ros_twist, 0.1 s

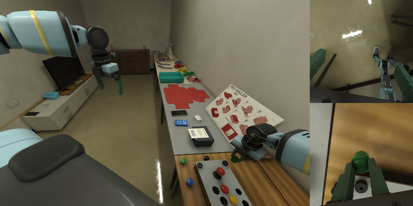R 563 -223 95, 1 1 -100, -55 -84 -1, 22. L 419 425 412, 0 0 -100, 0 -100 0, 110. Base. Camera 127 40 649, 72 37 -59, 45 -89 0

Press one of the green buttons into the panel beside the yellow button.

right_twist: {linear: {x: -0.228, y: -0.011, z: 0.047}, angular: {x: 0.01, y: -0.01, z: 0.26}}
right_gripper: {position: 0.012}
left_twist: {linear: {x: 0.000, y: 0.000, z: 0.000}, angular: {x: 0.00, y: 0.00, z: 0.00}}
left_gripper: {position: 0.110}
cmd_vel: {linear: {x: 0.000, y: 0.000}, angular: {z: 0.00}}
